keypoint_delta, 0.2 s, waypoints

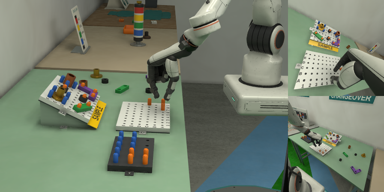R 77 499 1574, 0 100 0, -84 0 54, 7, tips 22 46 177, 22 87 178, 9 62 94, -14 59 84, -31 57 76. Camera 591, 1 31 95, 100 -3 0

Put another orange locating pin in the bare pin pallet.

R491499445497499503505500498t499500500i500500500m500500506r500498507l501499505
